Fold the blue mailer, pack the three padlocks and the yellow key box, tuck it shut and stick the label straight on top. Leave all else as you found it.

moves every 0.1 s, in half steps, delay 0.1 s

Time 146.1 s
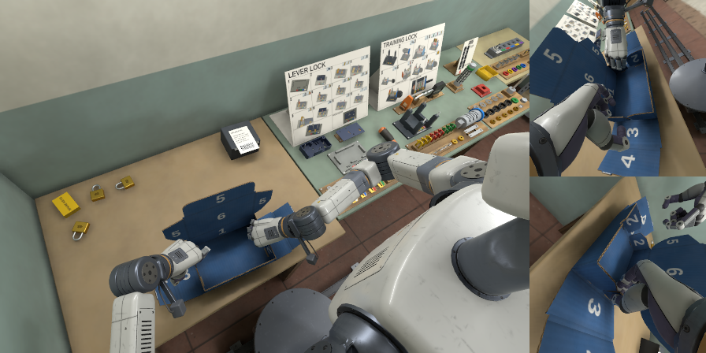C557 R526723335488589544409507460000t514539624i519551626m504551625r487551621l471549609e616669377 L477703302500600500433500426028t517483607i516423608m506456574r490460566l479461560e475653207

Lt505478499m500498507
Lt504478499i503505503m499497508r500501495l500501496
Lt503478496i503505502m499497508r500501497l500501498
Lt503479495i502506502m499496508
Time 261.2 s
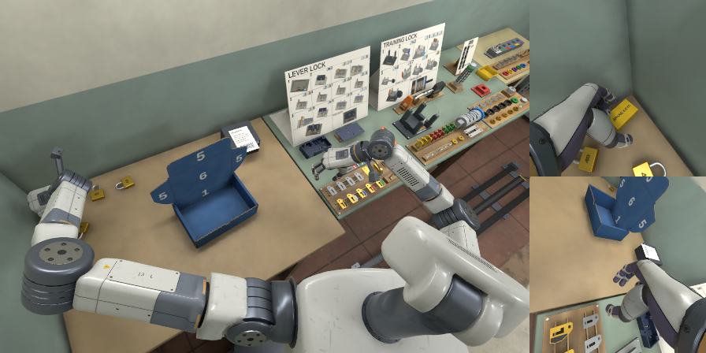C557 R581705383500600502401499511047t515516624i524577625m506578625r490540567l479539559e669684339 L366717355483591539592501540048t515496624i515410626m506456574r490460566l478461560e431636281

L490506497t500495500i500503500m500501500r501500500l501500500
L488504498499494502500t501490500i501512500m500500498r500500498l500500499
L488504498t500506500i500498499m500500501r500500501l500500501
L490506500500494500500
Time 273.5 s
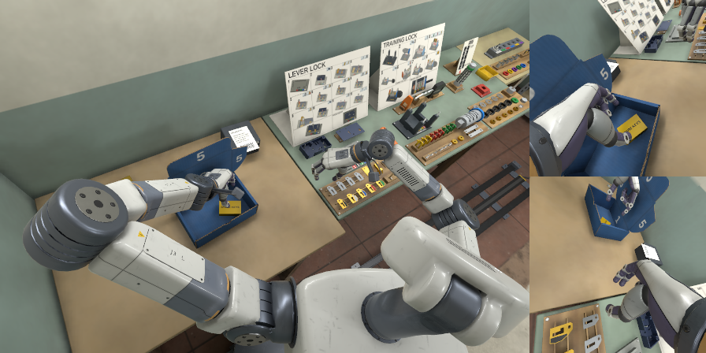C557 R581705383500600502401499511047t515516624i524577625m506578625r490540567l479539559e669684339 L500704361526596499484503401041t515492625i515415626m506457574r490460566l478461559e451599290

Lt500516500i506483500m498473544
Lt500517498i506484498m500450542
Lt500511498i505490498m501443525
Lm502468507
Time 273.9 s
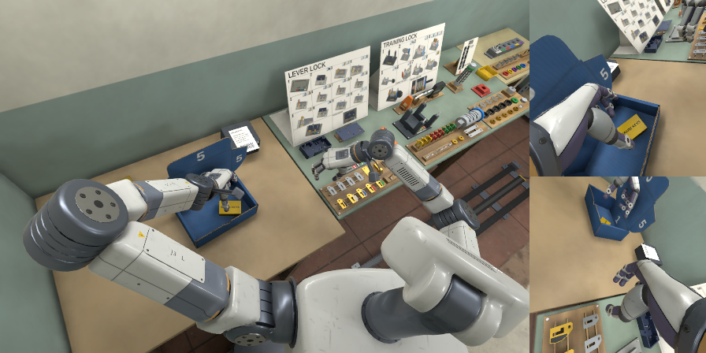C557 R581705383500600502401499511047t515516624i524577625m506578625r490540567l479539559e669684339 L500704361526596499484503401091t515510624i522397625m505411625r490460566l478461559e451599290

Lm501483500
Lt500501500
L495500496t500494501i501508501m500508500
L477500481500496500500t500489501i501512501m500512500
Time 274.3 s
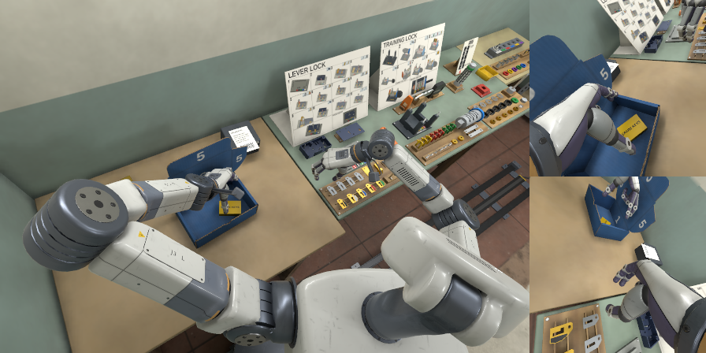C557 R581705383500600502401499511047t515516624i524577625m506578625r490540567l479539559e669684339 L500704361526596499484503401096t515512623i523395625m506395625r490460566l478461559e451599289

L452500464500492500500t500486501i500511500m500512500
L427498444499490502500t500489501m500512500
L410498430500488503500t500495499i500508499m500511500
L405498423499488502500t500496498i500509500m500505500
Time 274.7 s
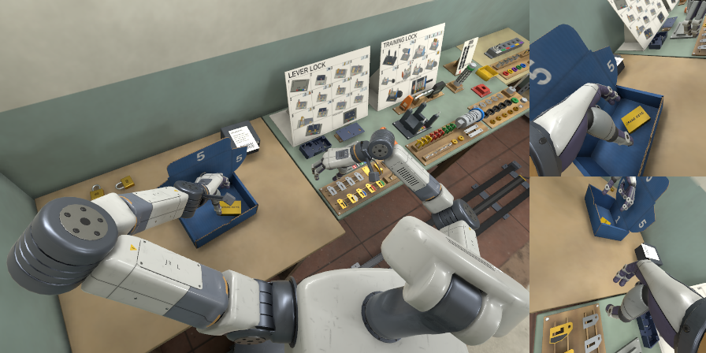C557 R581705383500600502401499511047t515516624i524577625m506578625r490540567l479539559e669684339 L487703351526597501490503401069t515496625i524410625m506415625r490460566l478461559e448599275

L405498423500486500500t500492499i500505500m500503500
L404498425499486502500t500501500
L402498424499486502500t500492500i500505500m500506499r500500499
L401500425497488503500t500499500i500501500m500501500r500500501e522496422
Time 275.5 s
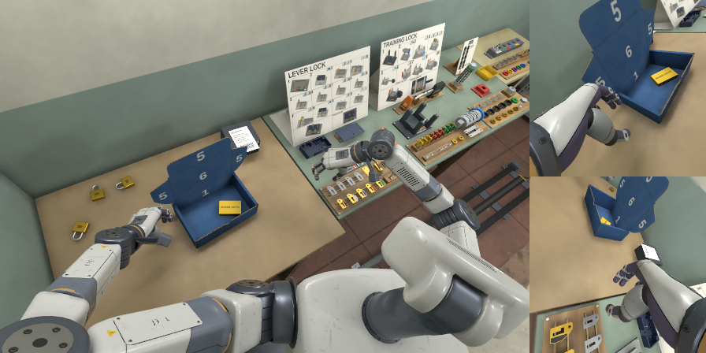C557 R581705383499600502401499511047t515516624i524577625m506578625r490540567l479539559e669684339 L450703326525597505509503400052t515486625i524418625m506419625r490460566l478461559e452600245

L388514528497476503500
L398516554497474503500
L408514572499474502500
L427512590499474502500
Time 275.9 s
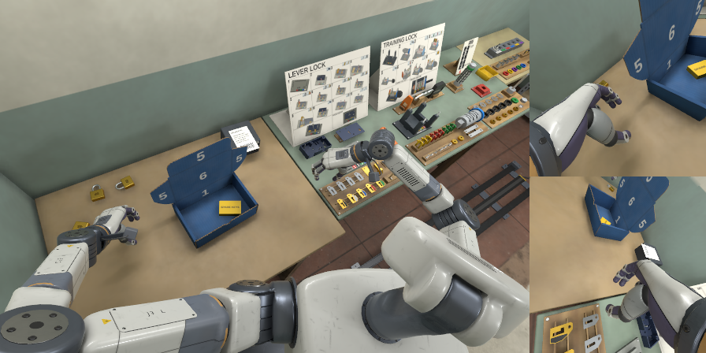C557 R581705383500600502401499511047t515516624i524577625m506578625r490540567l479539559e669684339 L426706334523597508527501404056t515489625i524418625m506418625r490460567l478461560e446603255

L441508604499474502500
L457504614499476502500
L467500617499476502500
L472500621500476503500
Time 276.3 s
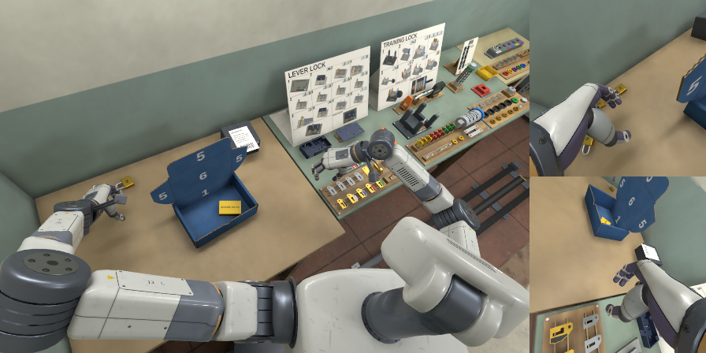C557 R581705383500600502401500511047t515516624i524577625m506578625r490540567l479539559e669684339 L417707352522597510541500409056t515489625i524418625m506418625r490460567l478461560e444605276

L476502619500476503500
L476512612499480502500
L480524597500482500500
L488542562502488501500
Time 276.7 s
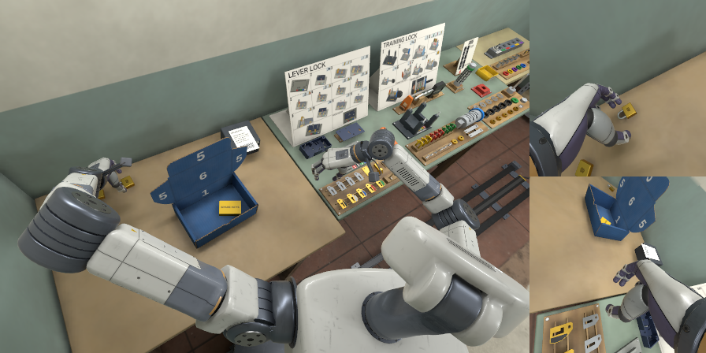C557 R581705383500600502401499511047t515516624i524577625m506578625r490540567l479539559e669684339 L411709374519597511554499416056t515489625i524418625m506418625r490460567l478461560e447609299

L498548524
L500534503
hold
hold
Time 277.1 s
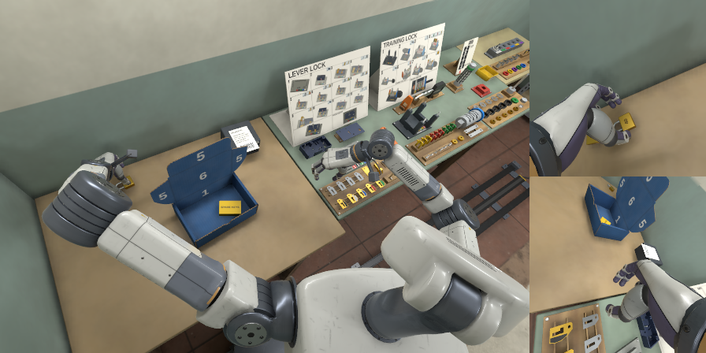C557 R581705383500600502401499511047t515516624i524577625m506578625r490540567l479539559e669684339 L410716380518597513557500418056t515489624i524418625m506418625r490460567l478461560e445614302

hold
hold
hold
L499516502
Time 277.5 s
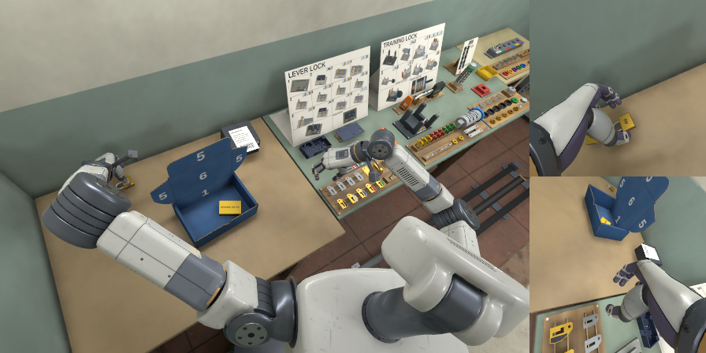C557 R581705383500600502401499511047t515516624i524577625m506578625r490540567l479539559e669684339 L411716380518597513557500418056t515489625i524418625m506418625r490460567l478461560e445614302

L497532503
L496546505
L496548505
L497546500500498500500
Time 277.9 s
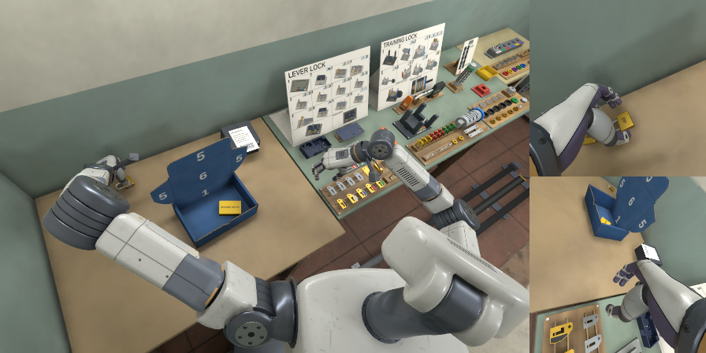C557 R581705383500600502401499511047t515516624i524577625m506578625r490540567l479539559e669684339 L410723381518597513557500418056t515489624i524418625m506418625r490460567l478461560e442620303

L500536500
L500522500
hold
hold
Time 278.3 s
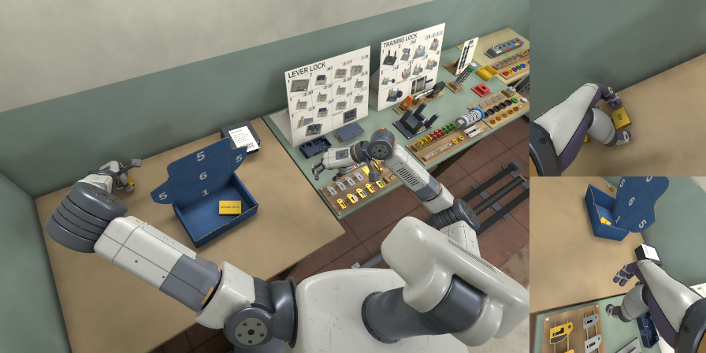C557 R581705383500600502401499511047t515516624i524577625m506578625r490540567l479539559e669684339 L410729381518597513558500418056t515489624i524418625m506418625r490460567l478461560e441625303

hold
hold
Lt500495500i500505500m500505500
hold
Lt500495500i500505500m500505500
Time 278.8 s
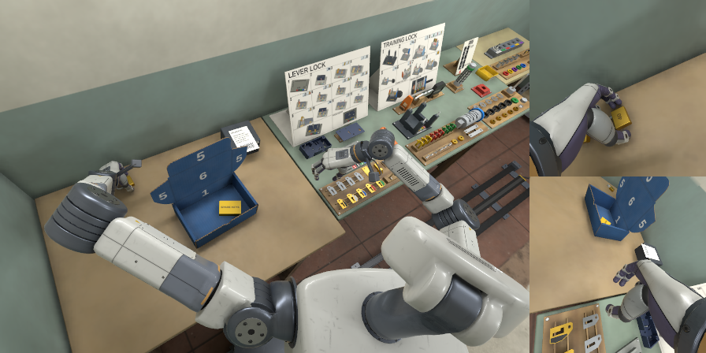C557 R581705383500600502401499511047t515516624i524577625m506578625r490540567l479539559e669684339 L410729381518597513558500418049t515486625i524421626m506421625r490460567l478461560e441624303

Lt500496500i500505500m500505500
Lt500496500i500505500m500505500
Lt500496500i500505500m500505500
Lt500496500i500505500m500505500
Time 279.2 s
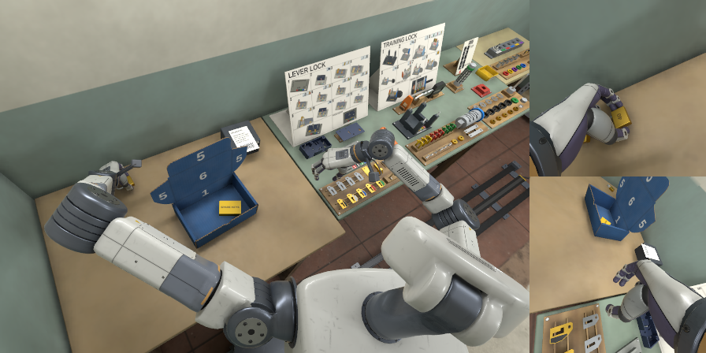C557 R581705383500600502401499511047t515516624i524577625m506578625r490540567l479539559e669684339 L410729381518597513558500418039t515481625i524427626m506427625r490460567l478461560e441624303

Lt500496500i500506500m500505500
Lt500493499i500503499m500502499r500500499l501500499
Lt501480495i499508497m500507497r500500497l501500497
Lt503468490i498513496m500512495
L500500500t503468490i498516496m499514495r500500497l501500497
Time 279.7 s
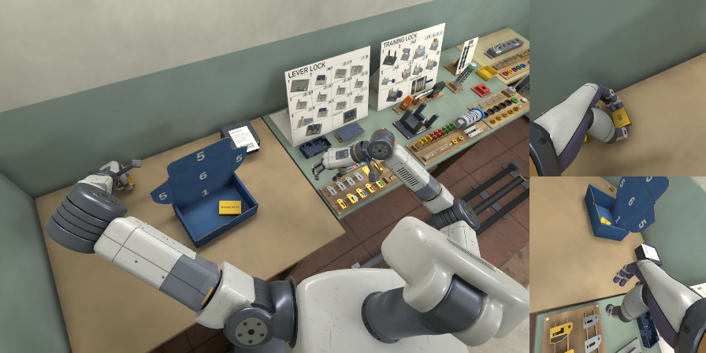C557 R581705383500600502401499511047t515516624i524577625m506578625r490540567l479539559e669684339 L410729381518597513558500418035t515478624i524429625m506429625r490460564l479461558e441624303

Lt503468490i498517496m499516495r500500497l501500497
Lr500500497
L500498500t503468489r500500497l500500498
L500486500r500500497l500500498
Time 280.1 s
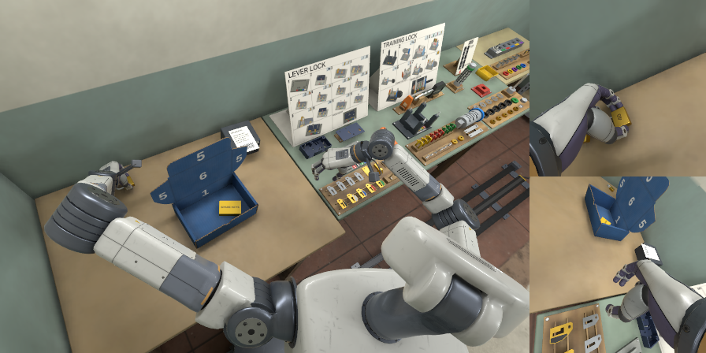C557 R581705383500600502401499511047t515516624i524577625m506578625r490540567l479539559e669684339 L410729381518597513558500418034t515479624i523430625m506430625r490460561l479461555e441624303

L500470500
L500458500r500499497l500499498
L500458500
L500472500
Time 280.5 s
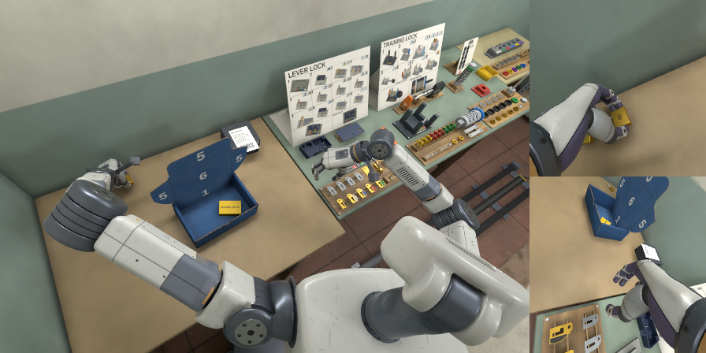C557 R581705383500600502401499511047t515516624i524577625m506578625r490540567l479539559e669684339 L410723381518597513558500418034t515478624i523429625m506429625r491460558l479460552e443619303

hold
Li499517495m500516494r499499499l500499499
L500500500
hold
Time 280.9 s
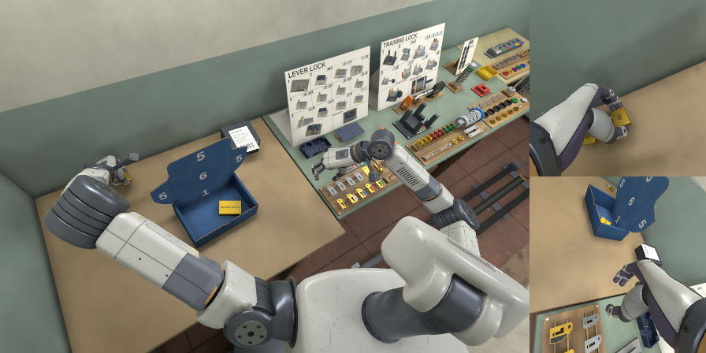C557 R581705383500600502401499511047t515516624i524577625m506578625r490540567l479539559e669684339 L410721381518597513558500418034t515478624i524429625m506429625r490459557l479459551e443618303

L501486498r500498499l500499500
L501462498
L505446481500504500500e510460478
L515444450500510500500e502454443
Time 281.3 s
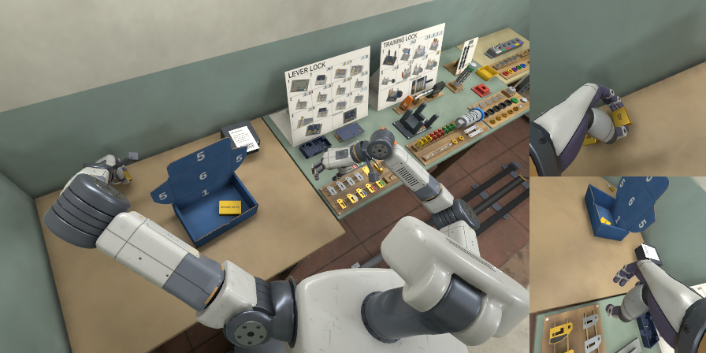C557 R581705383500600502401499511047t515516624i524577625m506578625r490540567l479539559e669684339 L410717381518597513558500418034t515478624i524430625m507429625r490457556l478458551e445614301

L521458417500516500500e490460410
L523474398500520500500
L525486389498522499500
L528492389498522499500
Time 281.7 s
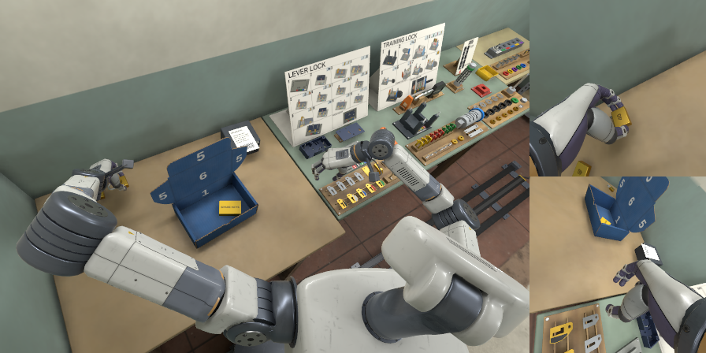C557 R581705383500600502401499511047t515516624i524577625m506578625r490540567l479539559e669684339 L414709364519598511548501413034t515478624i524430625m507429625r490457556l478458551e443607282

L531492389498522499500
L536490388500522500500
L545488393500524500500
L556486402498524499500
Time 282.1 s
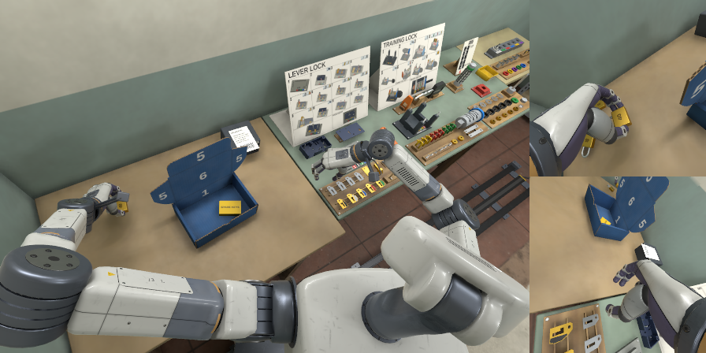C557 R581705383500600502401499511047t515516624i524577625m506578625r490540567l479539559e669684339 L422708340521597508533501406034t515478624i524430625m507429625r490457556l478458551e445604261

L570486413498522499500
L584484424497522500500
L596484439499522502500t504468489
L602484454498524499500
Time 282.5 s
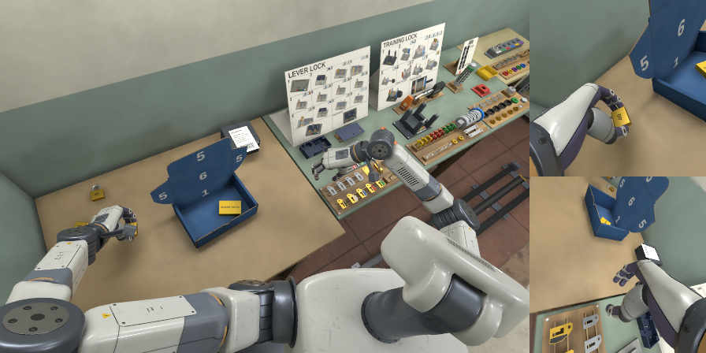C557 R581705383500600502401499511047t515516624i524577625m506578625r490540567l479539559e669684339 L435705326522598505521500402034t515478624i524430625m507429625r490457556l478458551e452599247

L607486476498524499500
L606490506498524499500
L606494534500524500500
L598498556500524500500
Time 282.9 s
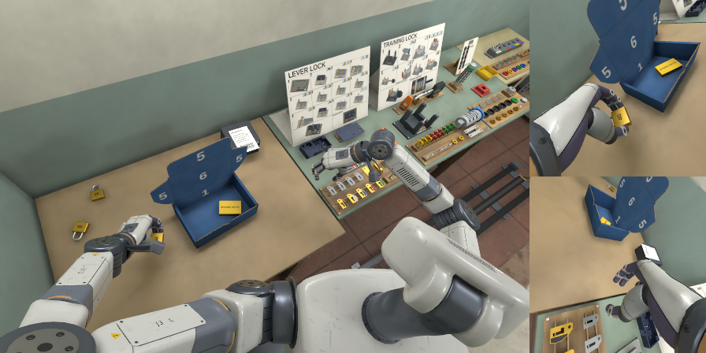C557 R581705383500600502401499511047t515516624i524577625m506578625r490540567l479539559e669684339 L456703323522598501505500400034t515478624i524430625m507429625r490457556l478458551e456595247

L594498568498522499500
L590498573498522499500
L584512568501520498500
L569534558501516498500
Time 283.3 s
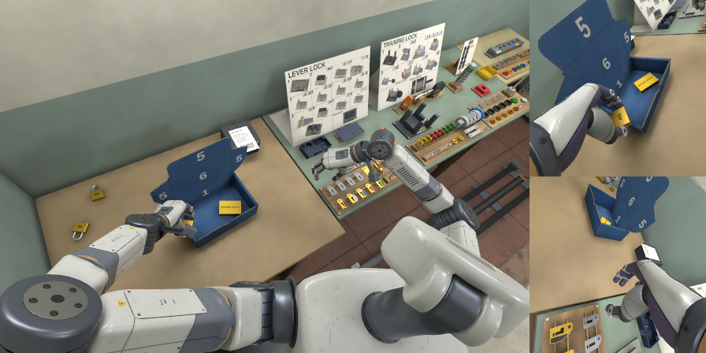C557 R581705383500600502401499511047t515516624i524577625m506578625r490540567l479539559e669684339 L476703337522598496487499401034t515478624i524430625m507429625r490457556l478458551e452595263

L544560538501510498500
L519578518
L503584505
L498578499
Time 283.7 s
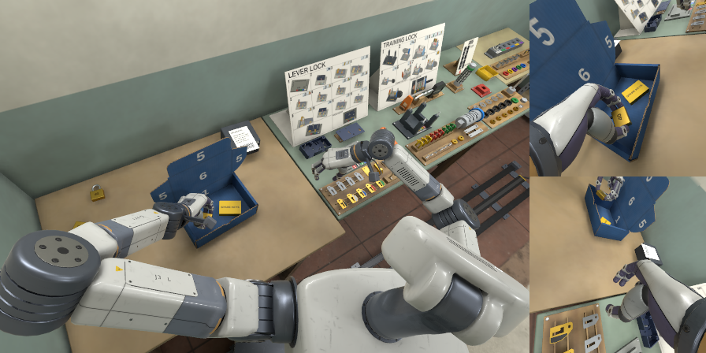C557 R581705383500600502401499511047t515516624i524577625m506578625r490540567l479539559e669684339 L482715342522597495483499401034t515478624i524430625m507429625r490457556l478458551e441609274

L498564499
L500544500
L500526500
L500510500t505468489
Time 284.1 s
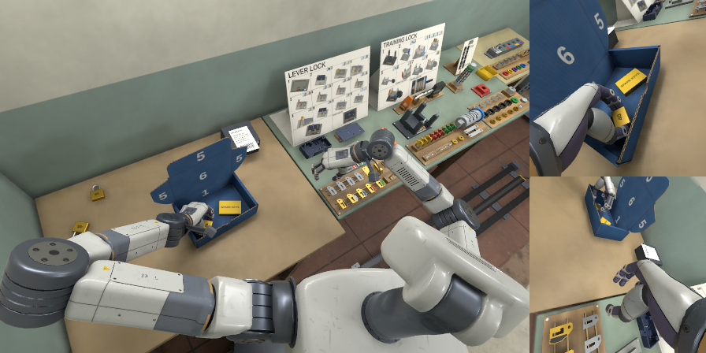C557 R581705383500600502401499511047t515516624i524577625m506578625r490540567l479539559e669684339 L482727342522597496483500401034t515478624i524430625m507429625r490457556l478458551e436620275

hold
hold
hold
L500500500t502475493i498513497m499512496
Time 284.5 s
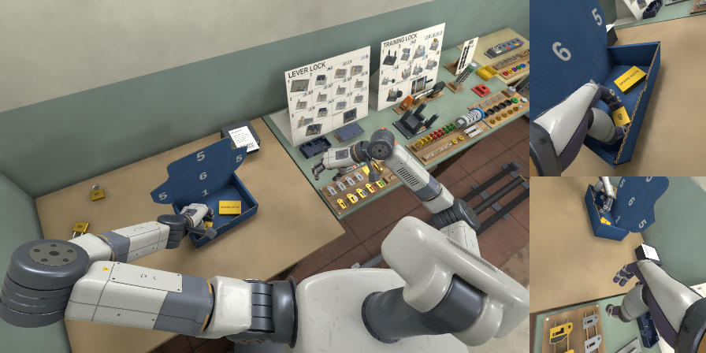C557 R581705383500600502401499511047t515516624i524577625m506578625r490540567l479539559e669684339 L482728342522597496483500401034t517478624i524429625m507430625r490457556l478458551e436620275

Lt500491499i499504500m500504499
Lt500501500i500499500m500499500
Lt500503500i500497500m500497500
Lt500504500i500495500m500495500
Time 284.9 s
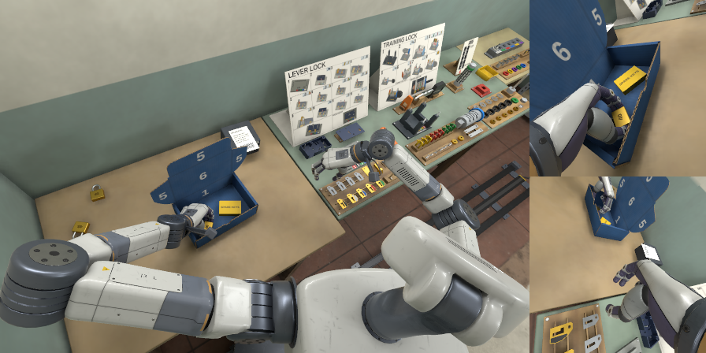C557 R581705383500600502401499511047t515516624i524577625m506578625r490540567l479539559e669684339 L482728342522597496483500401038t517481625i524428626m507428625r490457556l478458551e435620275

Lt499506500i500493500m500493500r500502504l501502503
Lt499504500i500496500m500495500r500501504l500501503
Lt499501500m500498500r500502507l500501504
L500496500l500501502
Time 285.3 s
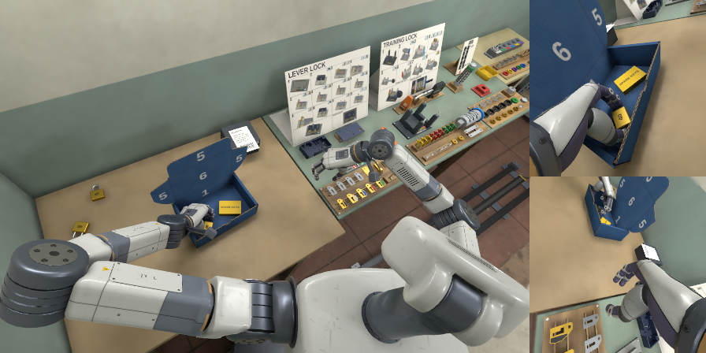C557 R581705383500600502401499511047t515516624i524577625m506578625r490540567l479539559e669684339 L482728342522597496483500401049t516486625i524422626m507422625r490458559l478459554e436620275

L500478500t499499500r500500503l500500502
L500456500r500500502l501502503
L500430500r500500502
L500416497l501501503
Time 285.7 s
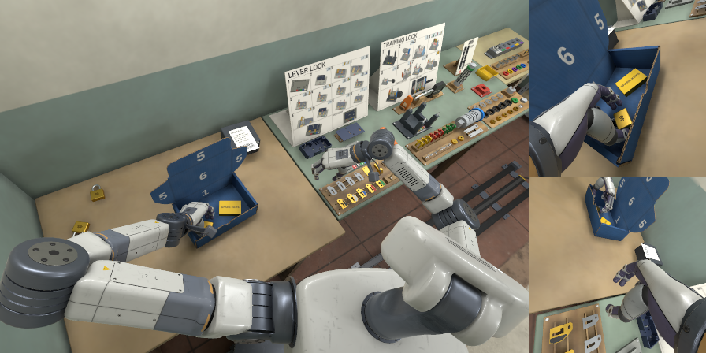C557 R581705383500600502401499511047t515516624i524577625m506578625r490540567l479539559e669684339 L482722342522597496483500401048t515485625i524422626m507422625r490459564l479461557e439612274

L486412489502502504500r500500501
L469422475502506507500r500500501
L445448453502510510500e545450426
L425474437504514514500
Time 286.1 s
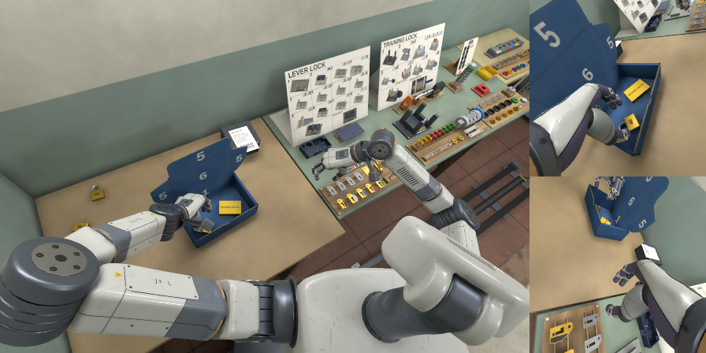C557 R581705383500600502401499511047t515516624i524577625m506578625r490540567l479539559e669684339 L478706339519598497481500402048t515485625i524422626m507422625r490460566l479461559e450597264

L413490427505514517500
L409494429505516517500
L405496439503516518500
L401498454505518519500
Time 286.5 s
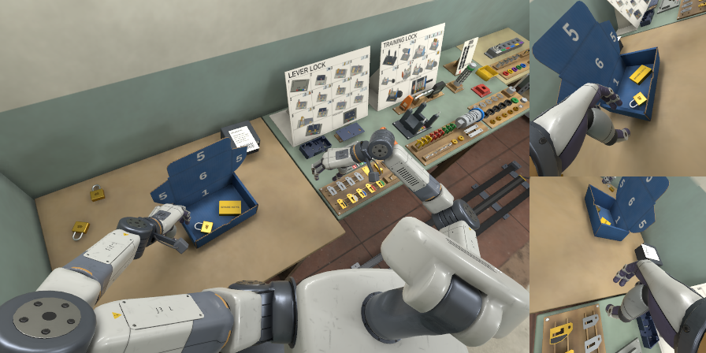C557 R581705383499600502401499511047t515516624i524577625m506578625r490540567l479539559e669684339 L459704324507600499470501405048t515485625i524422626m507422625r490460566l479461559e454597247

L396504483505518519500
L393510511505518519500
L395514538506516518500
L400514553508514519500
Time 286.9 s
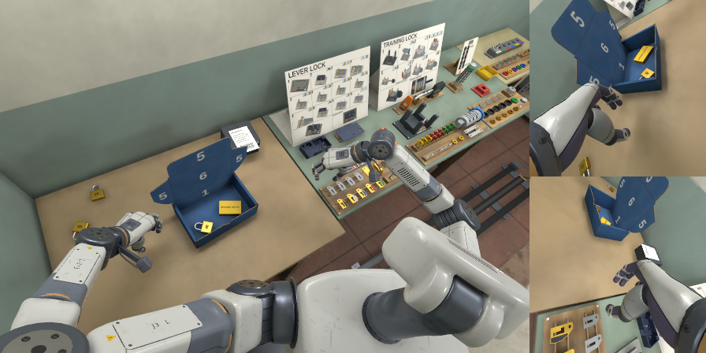C557 R581705383500600502401499511047t515516624i524577625m506578625r490540567l479539559e669684339 L440705323495600503460500409048t515485625i524422626m507422625r490460566l479461559e450602246

L407512561509514518500
L410510566509516518500e454554538
L412508570510516516500e456558539
L414506575510516516500e459560541
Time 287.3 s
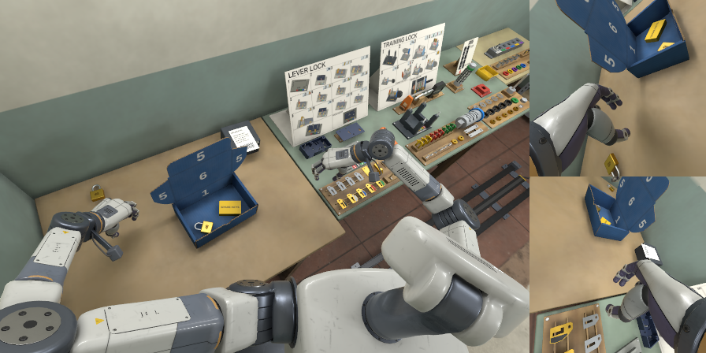C557 R581705383500600502401499511047t515516624i524577625m506578625r490540567l479539559e669684339 L419707337484598511449501414048t515485625i524422626m507422625r490460566l479461559e441612254

L417504577510516516500
L420500580512516517500
L420500580512516517500
L420502580512516517500
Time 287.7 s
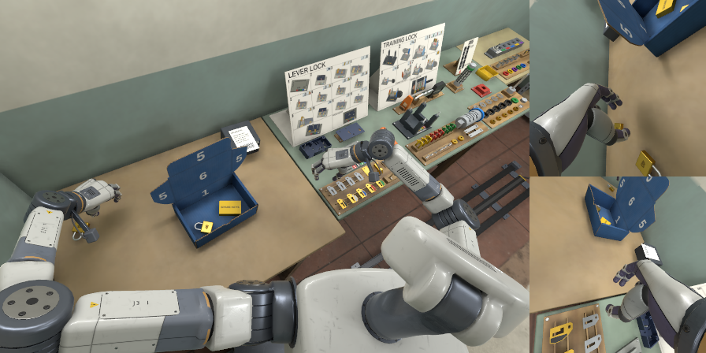C557 R581705383500600502401499511047t515516624i524577625m506578625r490540567l479539559e669684339 L402707353475595520439501421048t515485625i524422626m507422625r490460566l479461559e434626263

L425514573511514514500
L436526564510512513500
L459542539
L482546516503502505500
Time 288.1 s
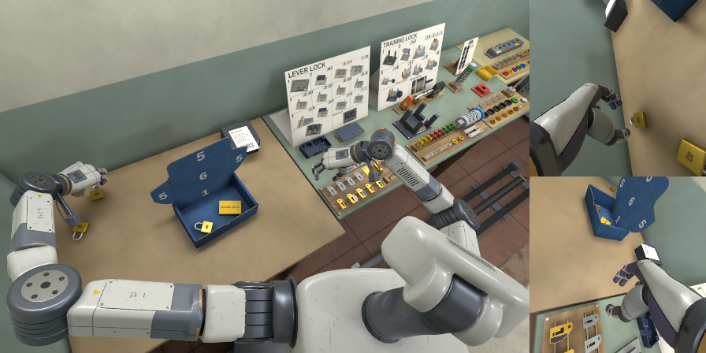C557 R581705383500600502401499511047t515516624i524577625m506578625r490540567l479539559e669684339 L390711365470591527433500426048t515485625i524422626m507422625r490460566l479461559e429645272

L497530503
L500512500
L500500500
hold
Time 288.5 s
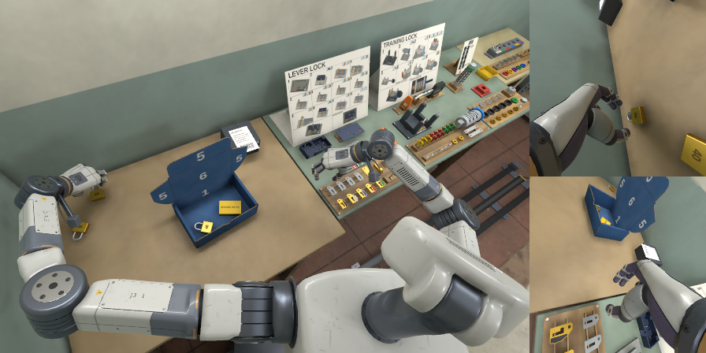C557 R581705383500600502401499511047t515516624i524577625m506578625r490540567l479539559e669684339 L389716366468591528433500426048t515485625i524422626m507422625r490460566l479461559e429648273

hold
L502514501500496500500t500504500i500496500m500496500
L503530500500494500500
L504544501500492500500
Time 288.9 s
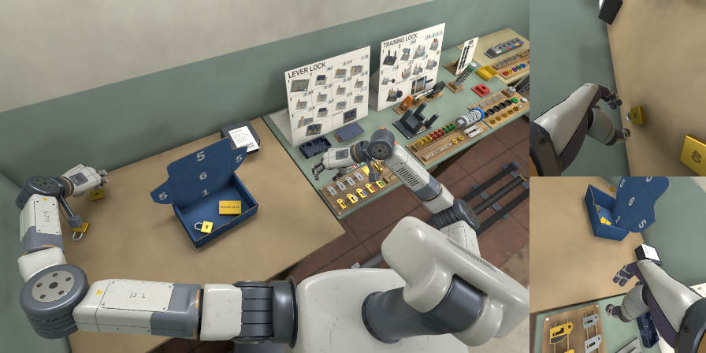C557 R581705383500600502401499511047t515516624i524577625m506578625r490540567l479539559e669684339 L389719366468591528434500424053t515487625i524419626m507419625r490460566l479461559e429649273

L502546501500494500500
L502546501500496500500
L500540500
L501524498
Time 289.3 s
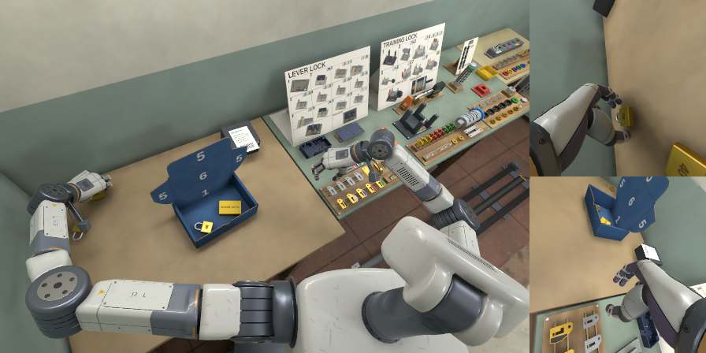C557 R581705383500600502401499511047t515516624i524577625m506578625r490540567l479539559e669684339 L390728366467591527437500423055t515488625i524418626m507418625r490460566l479461559e429654273

hold
hold
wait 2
Lt500494500i500505500m500505500
hold
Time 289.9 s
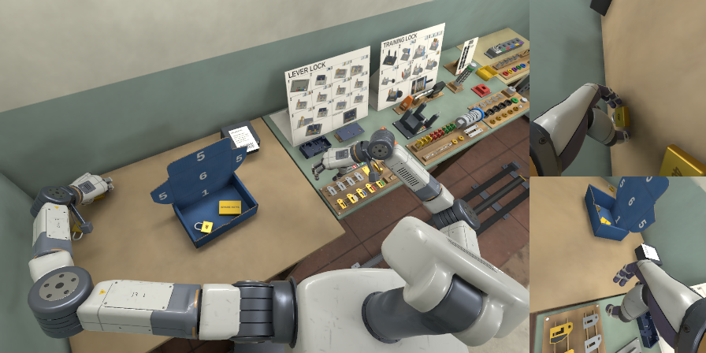C557 R581705383500600502401499511047t515516624i524577625m506578625r490540567l479539559e669684339 L390728366467591527437500423055t515488625i524418626m507418625r490460566l479461559e429654273

Li500505500m500505500
Lt500496500i500505500m500499500
Lt500501500i500506500
Li500506500
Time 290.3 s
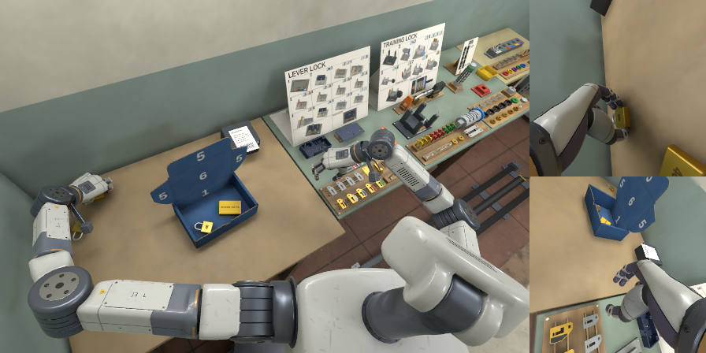C557 R581705383500600502401499511047t515516624i524577625m506578625r490540567l479539559e669684339 L390728366467591527437500423045t515483625i524425626m507420626r490460566l479461559e429654273

Li500506500
Li500506500
Lt500494499i500504499m499503499
Lt501481497i499508498m499509498r500500498l500499498
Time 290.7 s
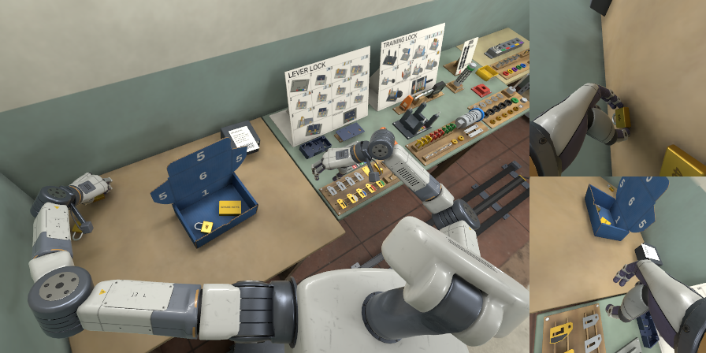C557 R581705383500600502401499511047t515516624i524577625m506578625r490540567l479539559e669684339 L390728366467591527437500423045t515485625i524430626m507420626r490460566l479461559e429654273

Lt503469492i498513496m499514496r500500497l500500497
Lt503468491i498517495m500514496r500500497l501500497
Lt503468490i498520494m500515496r500500497l501500497
Lt501477494i498517495m500511498r500500497
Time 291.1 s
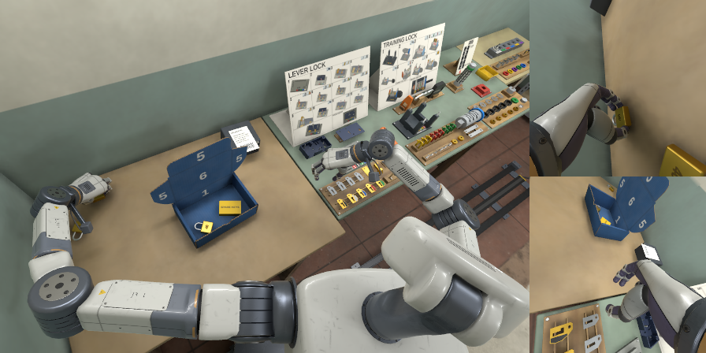C557 R581705383500600502401499511047t515516624i524577625m506578625r490540567l479539559e669684339 L390728366467591527437500423037t515479624i524430626m506425624r490460563l479461556e429654273

L499494502t501479495i498515496m500509498r500500497l500500498
L500480500t501478495r500500497l500500498
L500468500l500500498
L500460500t502476494i498516496r500499497l500499498
